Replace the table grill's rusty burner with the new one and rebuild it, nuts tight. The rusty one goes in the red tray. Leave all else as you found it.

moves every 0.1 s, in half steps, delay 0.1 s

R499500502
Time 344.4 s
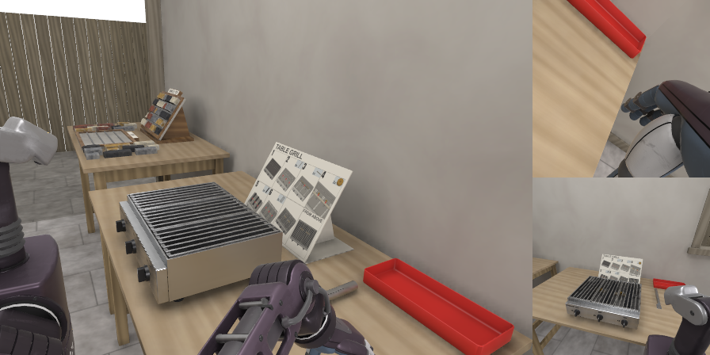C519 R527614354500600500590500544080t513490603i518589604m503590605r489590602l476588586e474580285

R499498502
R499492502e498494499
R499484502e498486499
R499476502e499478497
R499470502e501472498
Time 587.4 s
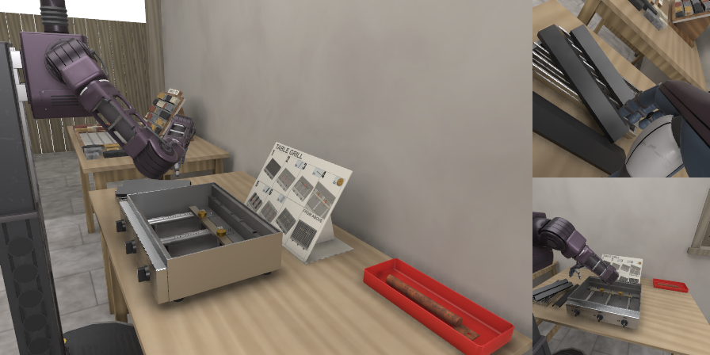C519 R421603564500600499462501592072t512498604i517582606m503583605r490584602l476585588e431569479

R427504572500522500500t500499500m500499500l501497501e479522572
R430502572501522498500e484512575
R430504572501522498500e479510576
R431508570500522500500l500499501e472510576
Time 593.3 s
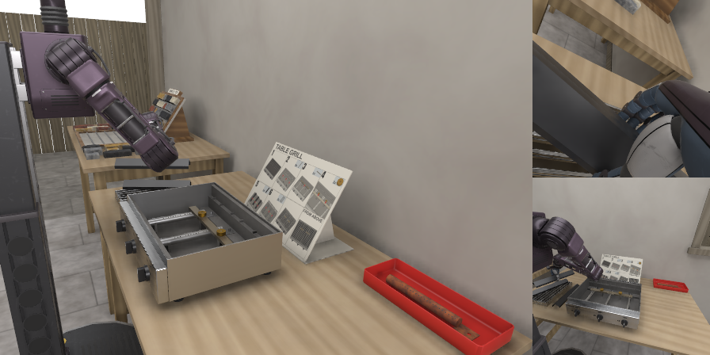C519 R398604585500600500490500600052t512507605i517572605m503573606r489573602l477568592e426572504

R559498405500490500500
R559498405497490501500
R559498405497490501500e522460392
R558500406500490500500e517454393
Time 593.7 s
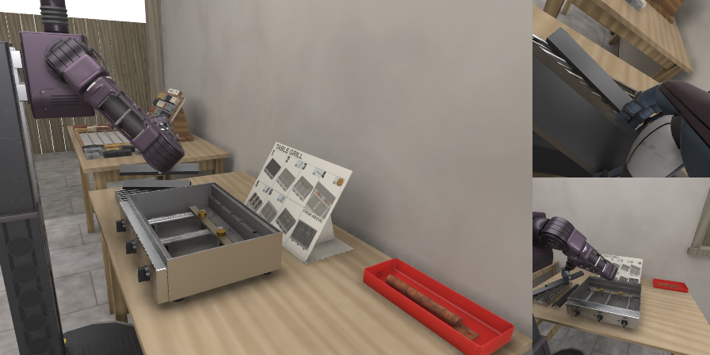C519 R410603565500600500483500599052t512507605i517572605m503573606r489573602l477568592e435566482

R556500405500490500500
R558498406498490499500
R558498406498490499500
R558500406500490500500
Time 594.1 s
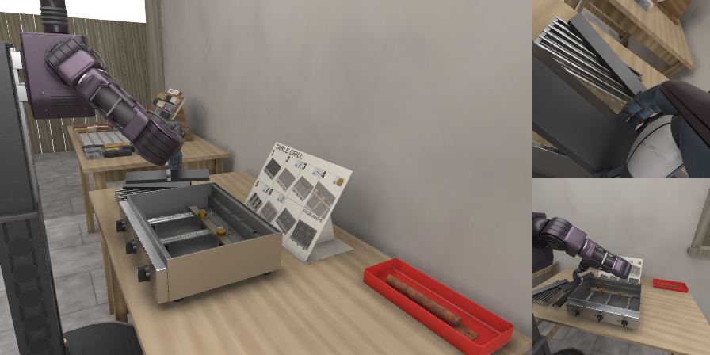C519 R422603545500600500476500597052t512507605i517572605m503573606r489573602l477568592e438555461

R557500408500490500500
R558498406499490502500
R558498406497490501500
R558498406498490499500
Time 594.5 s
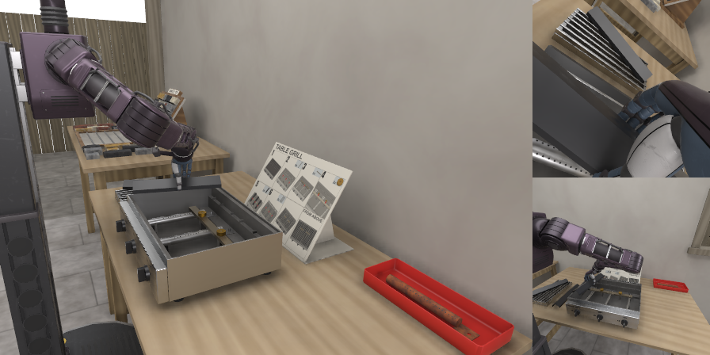C519 R435604526500600500469500595052t512507605i517572605m503573606r489573602l477568592e436540444

R557498408500490500500
R557498408500490500500
R557498408500490500500
R557498408498490499500
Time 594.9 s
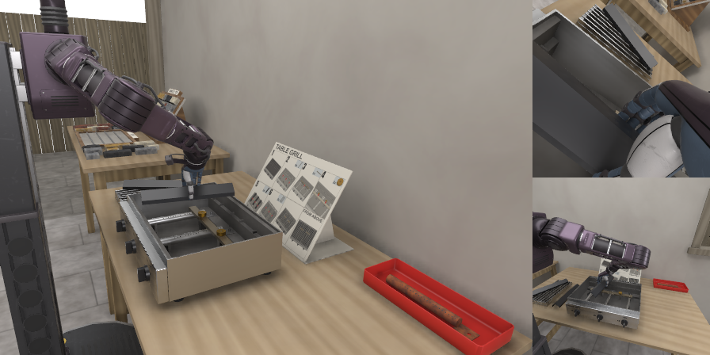C519 R448604504500600500462500592052t512507605i517572605m503573606r489573602l477568592e431529433

R557498408498490499500
R557498408498490499500
R557498408500490500500
R558498406500490500500
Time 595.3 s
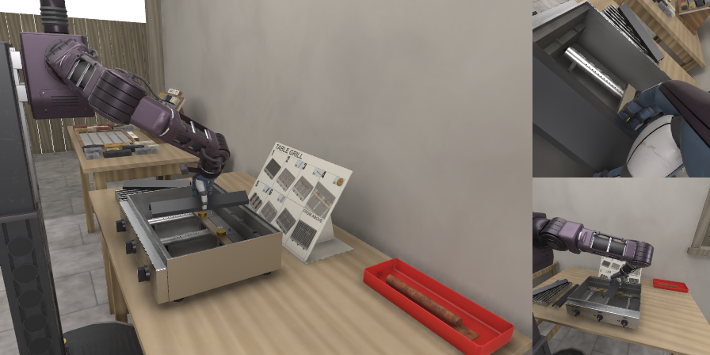C519 R459604487500600500456500590052t512507605i517572605m503573606r489573602l477568592e429526431

R556504410498490499500
R547524423498490499500e521522523
R536542442
R521534470498496499500
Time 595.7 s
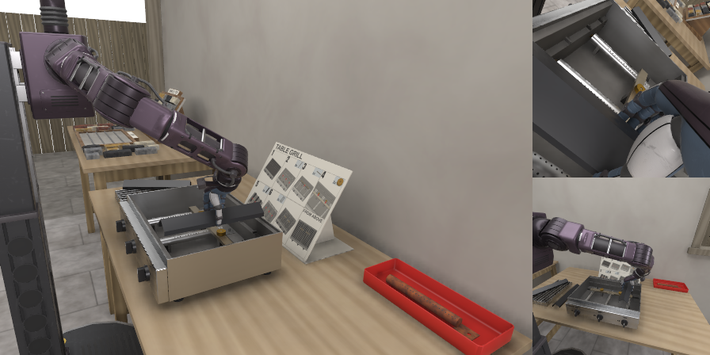C519 R470607469500600501450499587052t512507605i517572605m503573606r489573602l477568592e430528433

R506516490
hold
hold
hold
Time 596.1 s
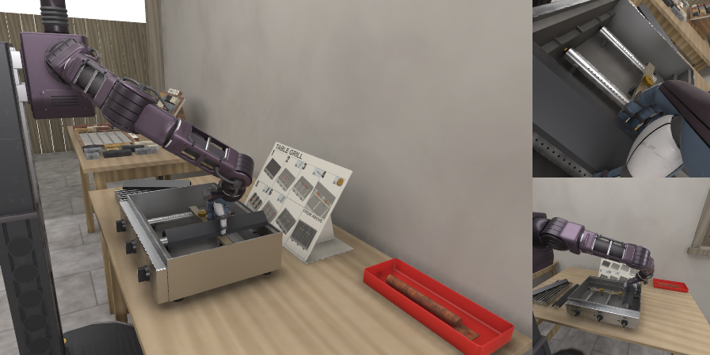C519 R472610466500600500449500586052t512507605i517572605m503573606r489573602l477568592e432531436

hold
R496518502497498501500
R495540504496496502500
R495550504
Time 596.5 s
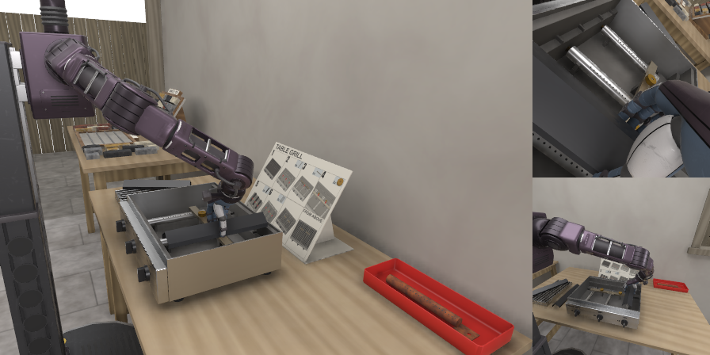C519 R472613466500600499449501586052t512507605i517572605m503573606r489573602l477568592e433532436

R497544501
R497536501498500499500
R497528501
R496516502
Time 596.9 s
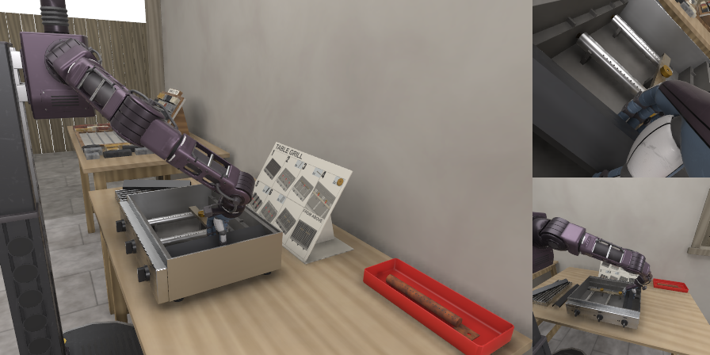C519 R472622467499600498448501585052t512507605i517572605m503573606r489573602l477568592e434539441

hold
hold
R499502502500502500500
R498498499
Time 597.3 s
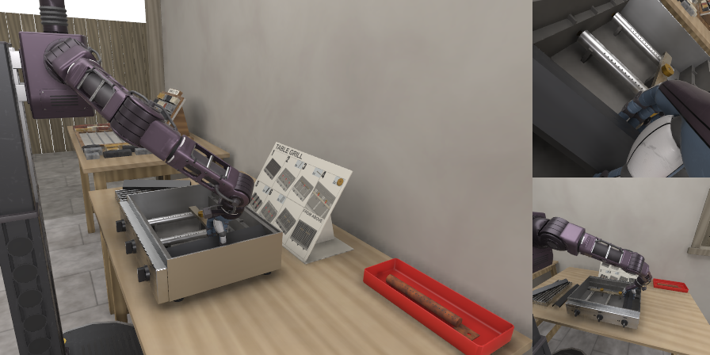C519 R472622467500600498448501585052t512507605i517572605m503572605r489573602l477568592e434540442

R498502499t502525496r501496500
R499508502
R499510502
hold
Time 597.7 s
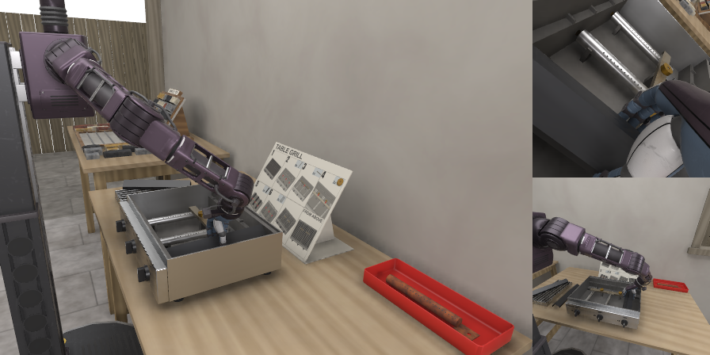C519 R472623467500600499449501586052t512507604i518572605m504572605r490573602l477568592e434540442

hold
R497498501
R497488501
R497488501
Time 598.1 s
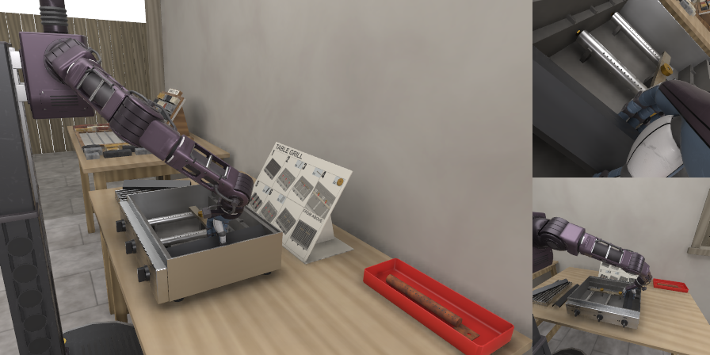C519 R472622466500600499449501586052t512507604i518572605m503572605r490573602l477568592e434540441

hold
R498494503
hold
hold
